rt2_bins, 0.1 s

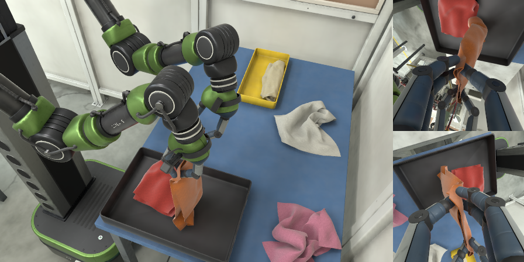R 597 -143 276, -25 0 -97, -96 15 24, 0, tips 0 -8 145, 12 4 146, -12 5 148. L 602 -30 284, -33 -34 -88, 95 -11 -31, 0, tips 0 7 147, 12 -6 148, -12 -5 147. Base. Camera 790 -508 892, -25 61 -75, 93 38 0

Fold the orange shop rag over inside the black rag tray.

0 133 128 124 128 128 128 255 128 128 128 128 128 128 128 128 128 133 128 125 129 128 129 255 128 128 128 128 128 128 128 128 128 128 128 128
